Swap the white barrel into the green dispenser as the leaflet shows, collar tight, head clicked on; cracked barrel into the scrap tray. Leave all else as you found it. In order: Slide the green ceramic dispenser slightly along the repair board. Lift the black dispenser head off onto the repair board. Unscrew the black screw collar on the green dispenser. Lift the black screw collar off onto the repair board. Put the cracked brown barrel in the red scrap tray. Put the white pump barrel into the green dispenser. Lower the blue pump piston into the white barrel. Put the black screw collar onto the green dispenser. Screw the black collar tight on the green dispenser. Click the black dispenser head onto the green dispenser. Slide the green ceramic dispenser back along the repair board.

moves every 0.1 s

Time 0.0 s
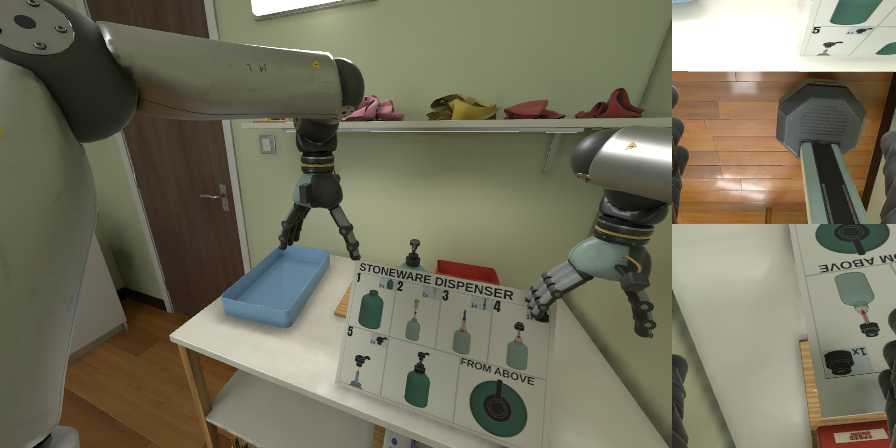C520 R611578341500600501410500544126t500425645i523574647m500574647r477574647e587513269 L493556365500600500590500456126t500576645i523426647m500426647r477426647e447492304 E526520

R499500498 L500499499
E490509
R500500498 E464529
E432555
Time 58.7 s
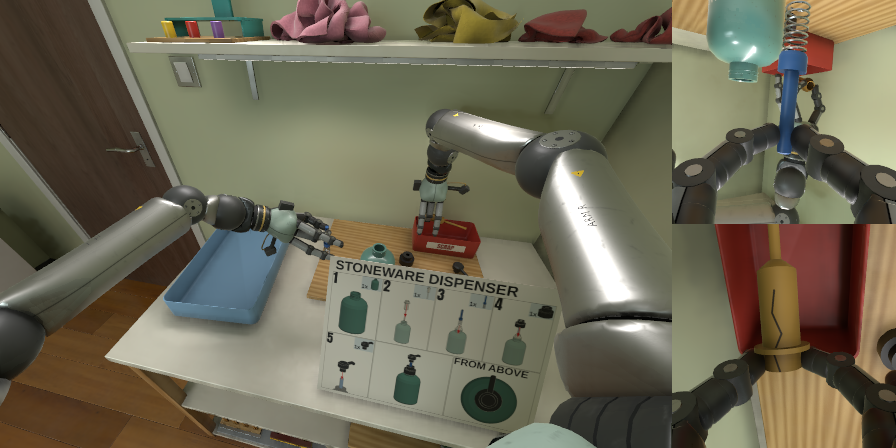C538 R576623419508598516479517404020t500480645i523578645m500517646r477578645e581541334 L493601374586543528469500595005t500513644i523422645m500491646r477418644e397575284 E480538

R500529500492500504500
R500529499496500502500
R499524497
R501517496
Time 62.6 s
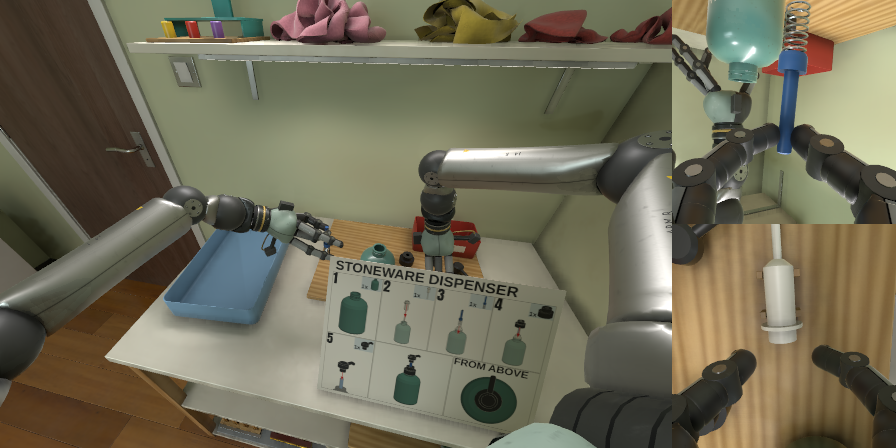C538 R571635370520598496480500402036t500472645i523602629m500526647r477600632e602538323 L493602374586543528469500595005t500513644i523422645m500491646r477418644e397575284 E480538

hold
R500499498
hold
R500500499
R501507498
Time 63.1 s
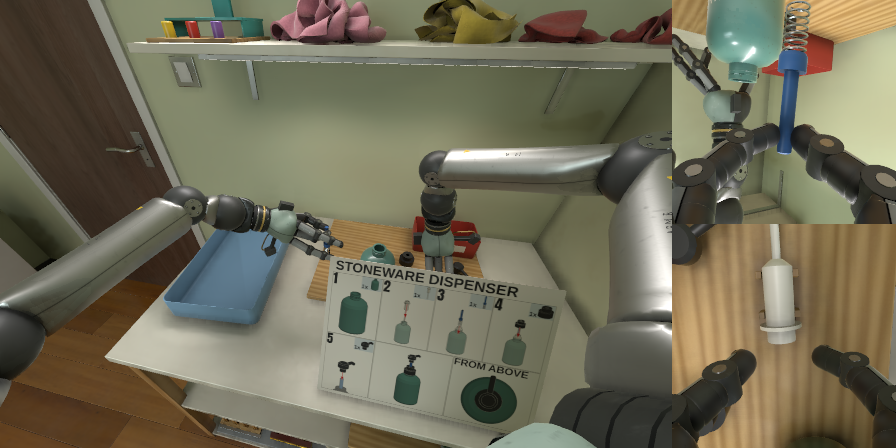C538 R571635370520598496480500402036t500472645i523602629m500526647r477600632e602538323 L493602374586543528469500595005t500513644i523422645m500491646r477418644e397575284 E480538

R503514497500501499500
R504518497
R502518498
R501516498
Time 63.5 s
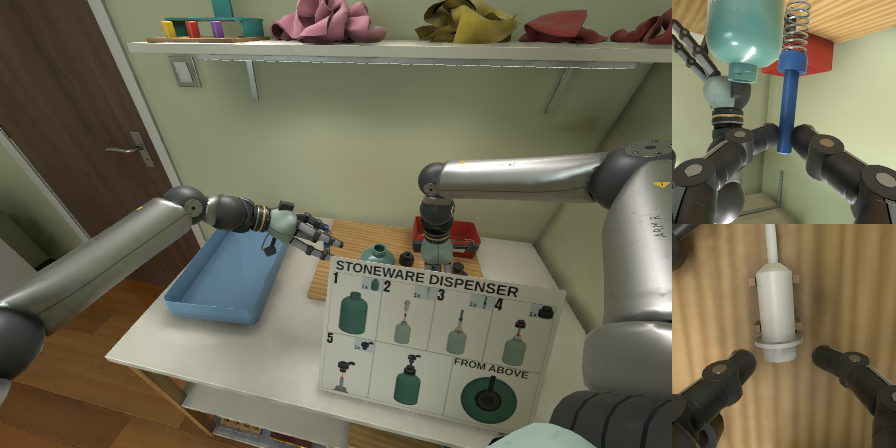C538 R572642369521598496479500402036t500472645i523602629m500526647r477600632e602541324 L493602374586543528469500595005t500513644i523422645m500491646r477418644e397575284 E480538

R499513499
R499507498
hold
hold
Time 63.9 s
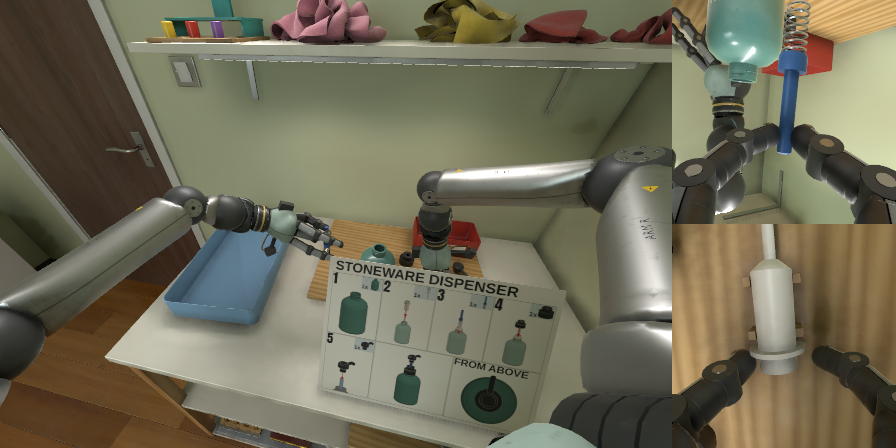C538 R572647369521598496479500402036t500472645i523602629m500526647r477600632e601543324 L493602374586543528469500595005t500513644i523422645m500491646r477418644e397575284 E480538

hold
hold
hold
R499499501
hold
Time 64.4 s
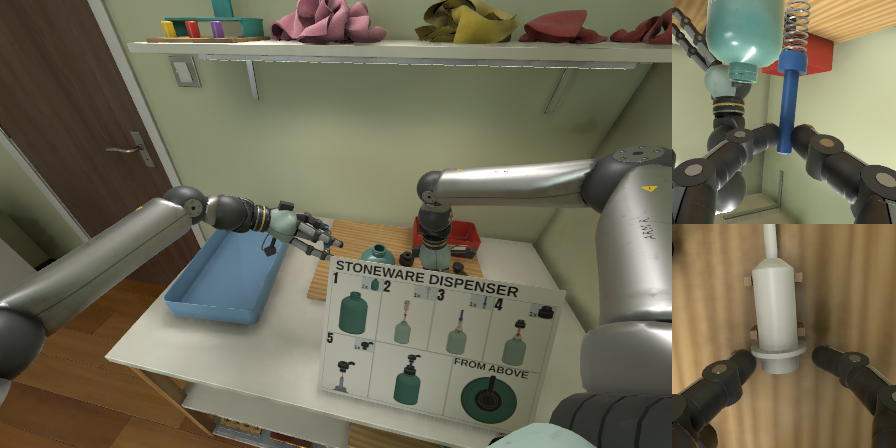C538 R572647369521598496479500402036t500472645i523602629m500526647r477600632e601543324 L493602374586543528469500595005t500513644i523422645m500491646r477418644e397575284 E480538

hold
hold
R500500499t500504500m500495500r500503497
R500501499t500508500m500492500
Rt500511500m500489500
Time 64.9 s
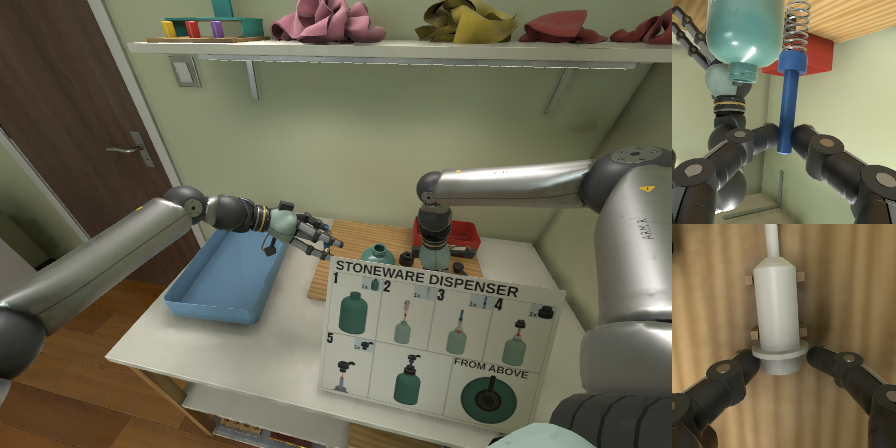C538 R572647370521598496479500402027t500476645i523602629m500521647r477599632e601543325 L493602374586543528469500595005t500513644i523422645m500491646r477418644e397575284 E480538

Rt500512500m500488500
Rt500503499m500496498r500503497
R500497498t500506497i500496504m500490495r500501499
R500491498500500501500t500510494i500494505m500483491r500497502
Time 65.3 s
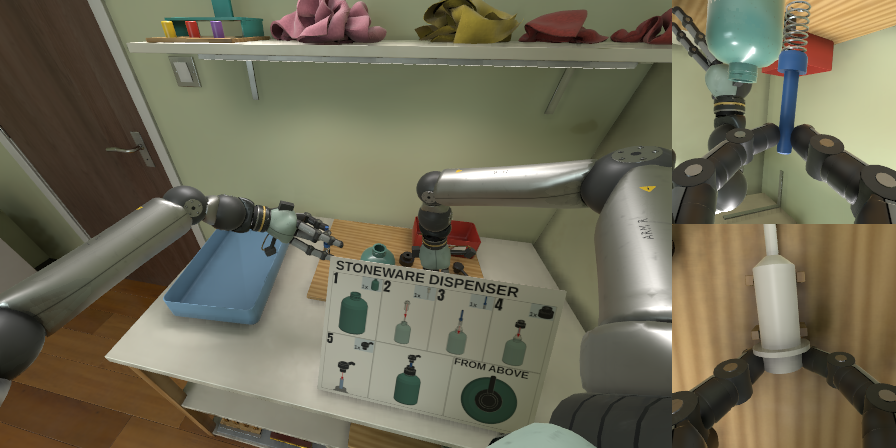C538 R572647369521598496479500402020t500480645i523601630m500517646r477598633e601543324 L493602374586543528469500595005t500513644i523422645m500491646r477418644e397575284 E480538

R499482498501500502500t500511495r500495504
R498468499501499506500t500513495i500494505m500482493r500495504e511487489
R497457499500499510500i500494505r500497502
R493457499500498514500t500513496i500493505m500481493r500498502
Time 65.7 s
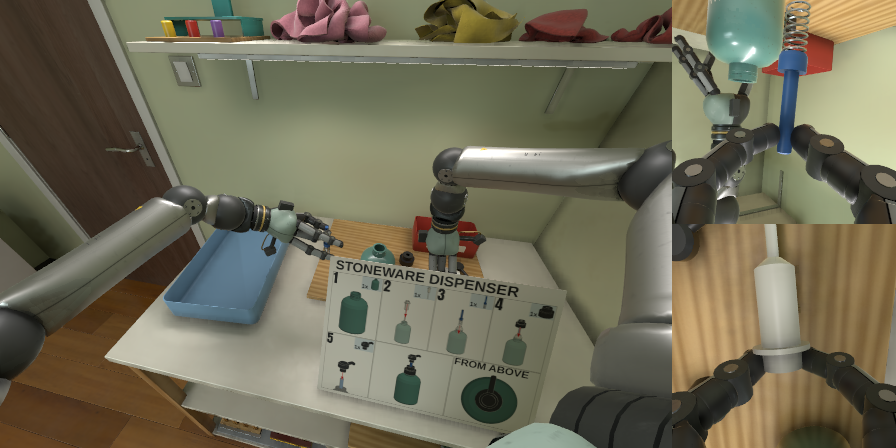C538 R571632370509600497481499402018t500481644i523594637m500516646r477591639e607539319 L493602374586543528469500595005t500513644i523422645m500491646r477418644e397575284 E480538

R488464499501497517500t500514495i500494504m500480492r500498501
R486469500501497518500t500515494m500477490r500498501
R485470500500497519500t500516494i500495503m500476489
R484471499500497519500i500495503m500475489
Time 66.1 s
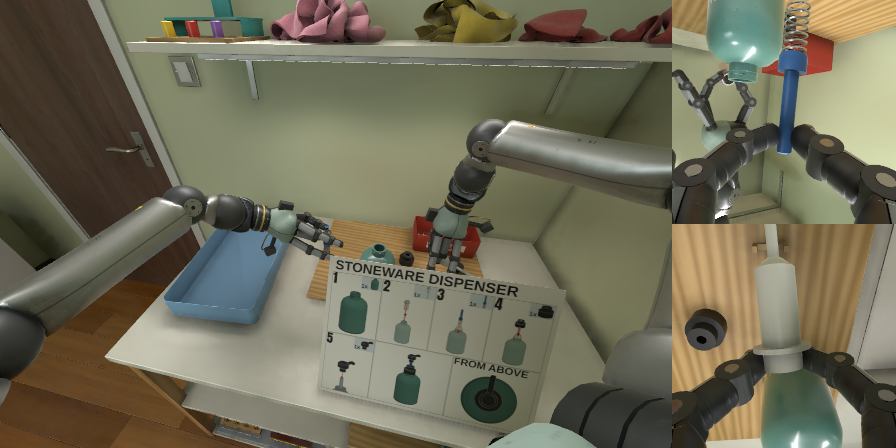C538 R565620370485599498486496401018t500481644i523589640m500516646r477585642e616540311 L493602374586543528469500595005t500513644i523422645m500491646r477418644e397575284 E480538

R485472499501497518500i500495503
R485471500501497519500i500496502
R484471500501497519500
R484472500501497519500
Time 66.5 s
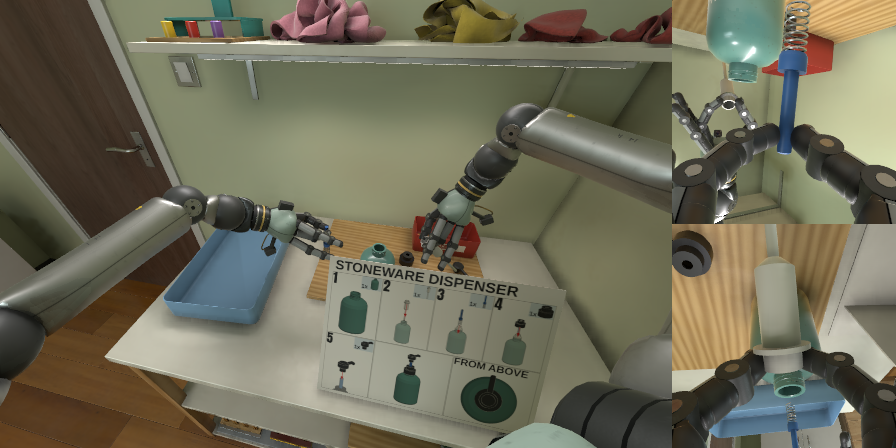C538 R558608370458591498492494401017t500481644i523583643m500516646r477584643e621543305 L493602374586543528469500595005t500513644i523422645m500491646r477418644e397575284 E480538

R484472499500497519500i500498501
R485473499500497519500
R484473499501497519500
R484473500501498519500
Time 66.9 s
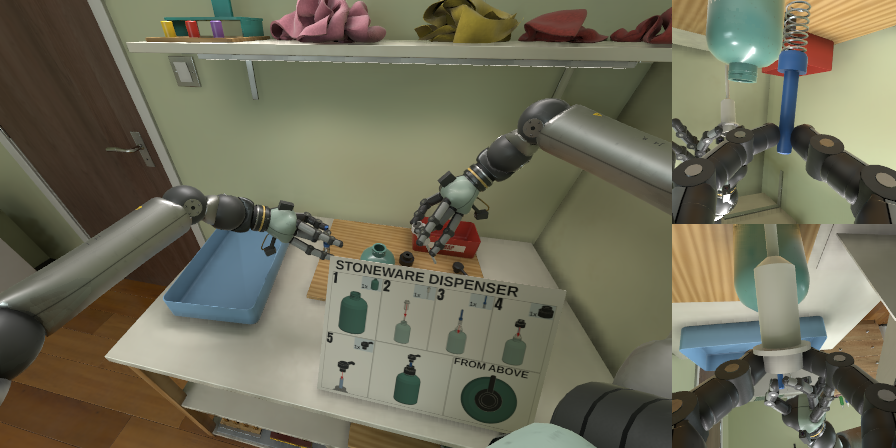C538 R550594371432573496499494400017t500481644i523581644m500516646r477584643e625546302 L493602374586543528469500595005t500513644i523422645m500491646r477418644e397575284 E480538

R484472500501497519500i500498501m500476489
R484474499501497519500
R482476499501497520500
R482480499501497519500
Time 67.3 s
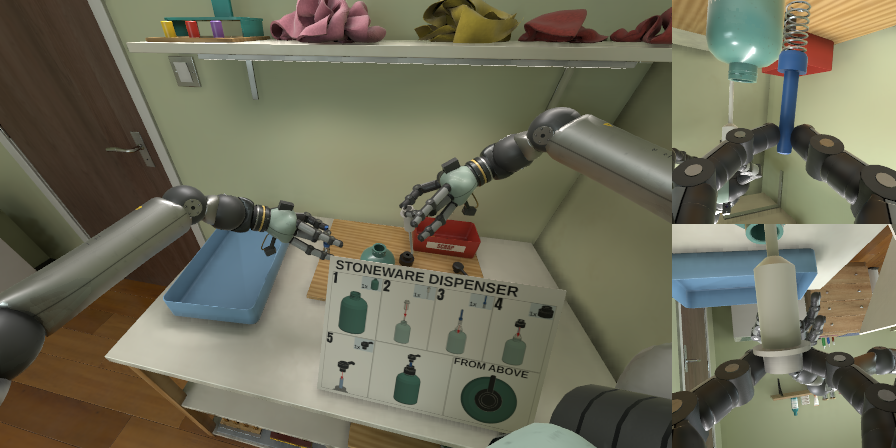C538 R542583371414551494505496400017t500481644i523580645m500516646r477584643e627550300 L493602374586543528469500595005t500513644i523422645m500491646r477418644e397575284 E480538

R481483500501497519500
R480487500501497520500
R481491499501498519500
R483493499501498516500
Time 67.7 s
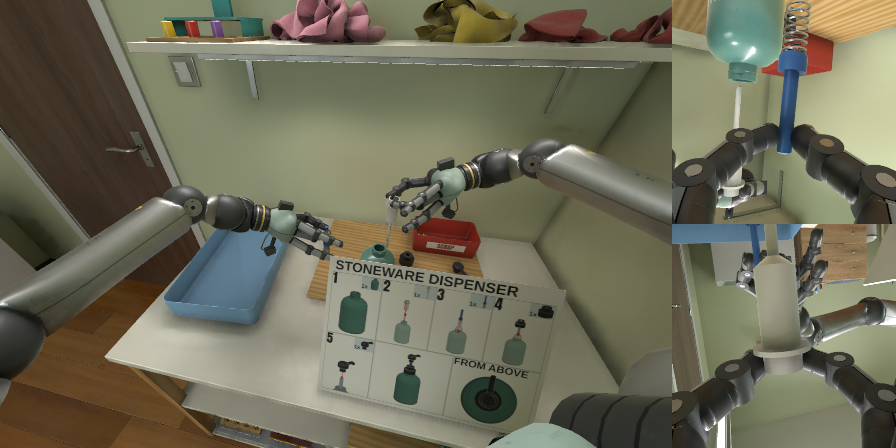C538 R534578372404526490510499401017t500481644i523580645m500516646r477584643e628554298 L493602374586543528469500595005t500513644i523422645m500491646r477418644e397575284 E480538

R487494499500499513500
R493497499500500507500
hold
hold
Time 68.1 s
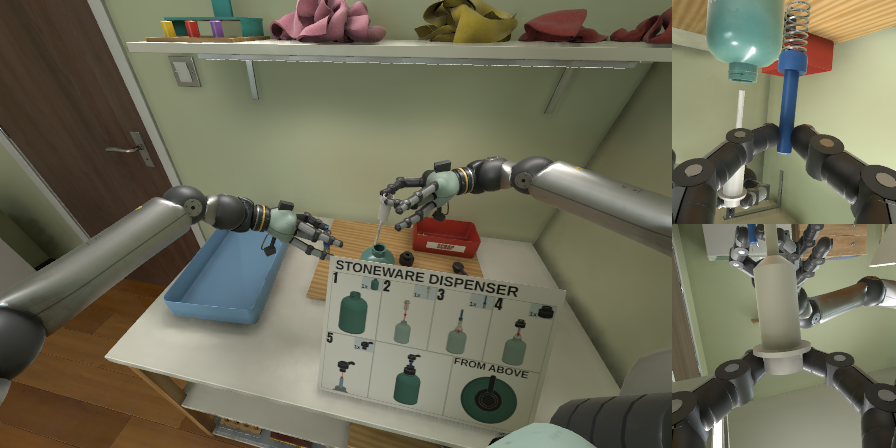C538 R532577372402518489511500401017t500481644i523580645m500516646r477584643e628556298 L493602374586543528469500595005t500513644i523422645m500491646r477418644e397575284 E480538

R499500499500500496500
R499504500500500492500e496491507
R499516500500500493500e495493507
R500530500500500496500e496500507
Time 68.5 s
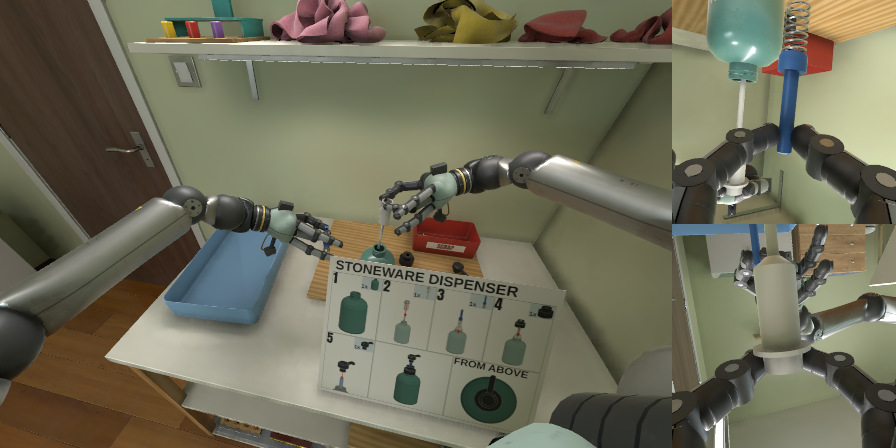C538 R532582372404526489511499401017t500481644i523580645m500516646r477584643e628554299 L493602374586543528469500595005t500513644i523422645m500491646r477418644e397575285 E480538

R500538499e495503506
R500537499
R500530499
R500523498
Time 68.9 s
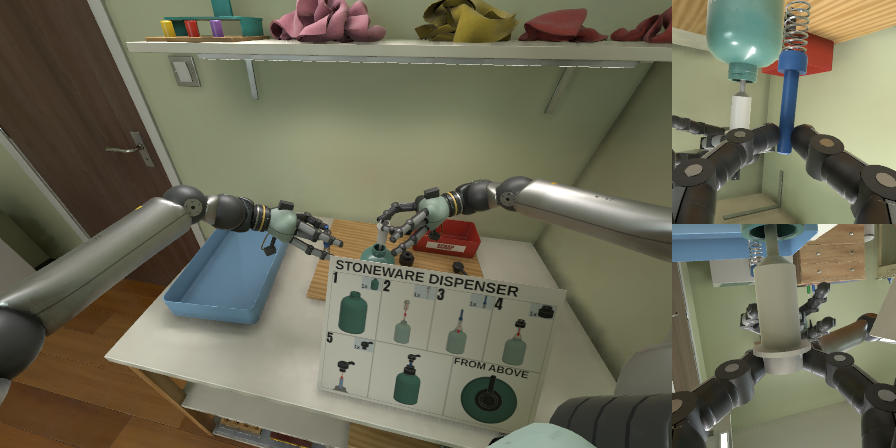C538 R532597372404526489511499401017t500481644i523580645m500516646r477584643e626556301 L493601374586543528469500595005t500513644i523422645m500491646r477418644e397575284 E480538

R499520498
R499519498
R500520498
R500519499
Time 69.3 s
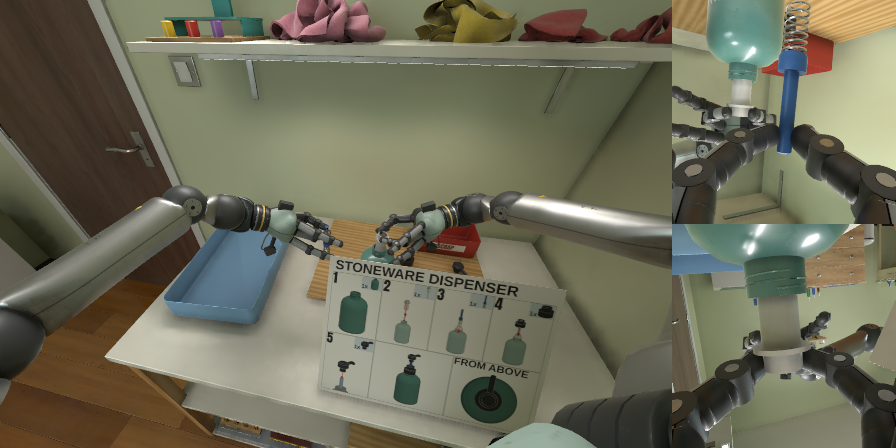C538 R532606372404527489511499401017t500481644i523580645m500516646r477584643e625557303 L493601374586543528469500595005t500513644i523422645m500491646r477418644e397575284 E480538

R500517499
R499514498
R499510498
R500507499
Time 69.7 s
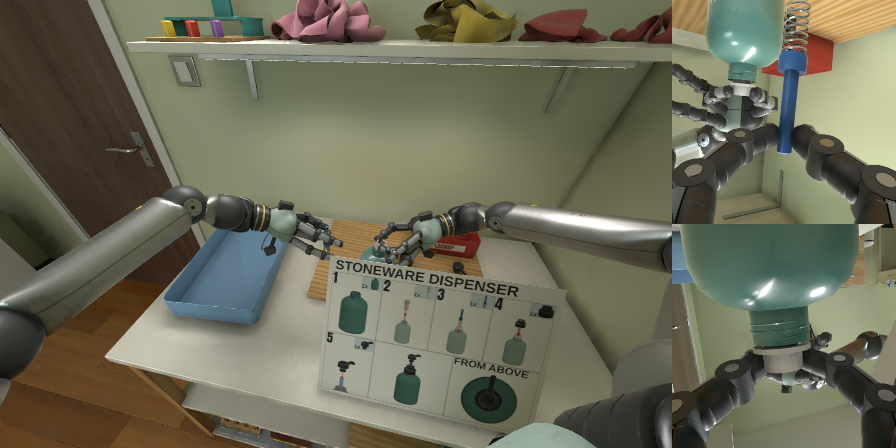C538 R532612372404527489511499401017t500481644i523580645m500516646r477584643e624559305 L493601374586543528469500595005t500513644i523422645m500491646r477418644e397575284 E480538

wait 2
R501500499
hold
Rt500515494m500480492
Rt500507499i500499500m500491497
Rt500484506i500497501m500512505r500499500
